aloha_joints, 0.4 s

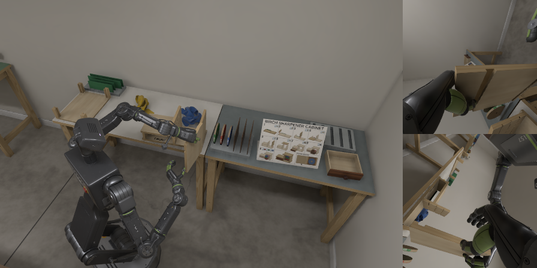R joints -10 39 21 127 -60 54 43, 412 -218 239, 91 41 -2, -41 90 16, 46, tips 15 17 124, 21 77 125, 4 77 125, -13 78 122, -27 80 109. L joints 112 -7 -92 72 64 -61 6, 565 -176 336, 66 25 -71, -36 93 0, 12, tips 14 -33 124, 24 -60 126, 6 -61 125, -10 -43 56, -22 -41 51. Torso joints 460. Base. Camera -171 -1032 1528, 48 51 -71, 74 -67 1
[1.960, -0.118, -1.609, 1.251, 1.122, -1.072, 0.099, 0.13, 0.014, -0.033, 0.124, 0.024, -0.060, 0.126, 0.006, -0.061, 0.125, -0.010, -0.043, 0.056, -0.022, -0.041, 0.051, -0.169, 0.677, 0.361, 2.211, -1.049, 0.945, 0.742, 0.47, 0.015, 0.017, 0.124, 0.021, 0.077, 0.125, 0.004, 0.077, 0.125, -0.013, 0.078, 0.122, -0.027, 0.080, 0.109, 0.460, 0.000, 0.000, 0.000]

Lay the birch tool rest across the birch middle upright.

[1.963, -0.117, -1.607, 1.253, 1.122, -1.074, 0.100, 0.01, 0.015, -0.061, 0.112, 0.021, -0.046, 0.121, 0.006, -0.048, 0.119, -0.010, -0.043, 0.055, -0.021, -0.041, 0.051, -0.133, 0.729, 0.321, 2.196, -1.169, 0.917, 0.696, 0.48, 0.015, 0.016, 0.124, 0.021, 0.077, 0.125, 0.004, 0.077, 0.125, -0.013, 0.078, 0.122, -0.027, 0.080, 0.109, 0.460, 0.000, 0.000, 0.000]
